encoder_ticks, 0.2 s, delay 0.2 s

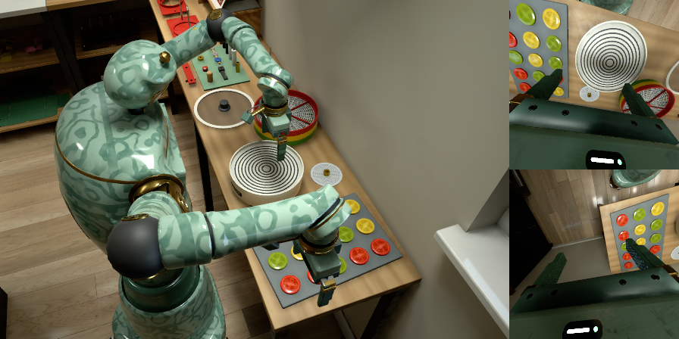R joints 24 137 -17 110 164 -97 31, 316 -475 334, 0 0 -100, 0 100 0, 110. L joints 121 9 -97 95 -99 103 -128, 412 -22 246, 0 0 -100, 0 100 0, 110. Torso joints 328. Base. Camera 78 -827 1107, 22 63 -75, 94 -33 0
2322,3608,1850,3296,3909,946,2399,110,3420,2151,946,3133,916,3216,591,110,328,0,0,2048

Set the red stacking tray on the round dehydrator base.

2381,3613,1821,3324,3902,952,2394,110,3461,2151,927,3163,949,3183,624,110,287,0,0,2048
